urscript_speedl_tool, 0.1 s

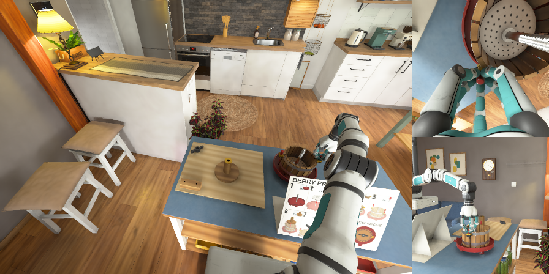R 646 721 596, 1 100 -1, 34 1 94, 13, tips 0 -15 146, 14 -5 146, 9 12 147, -9 12 146, -14 -5 147. Base. Camera 877, 0 69 73, 100 0 0

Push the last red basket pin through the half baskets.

speedl(in_tool([0.000, 0.000, 0.000, 0.00, 0.00, 0.00]), a=5)
rq_move(234)
set_thumb([0.000, -0.016, -0.003])
set_index([0.010, -0.005, -0.003])
set_middle([0.011, 0.014, -0.002])
set_ring([-0.014, 0.004, -0.002])
set_little([0.000, 0.000, 0.000])
set_base([0.000, 0.000, 0.00])
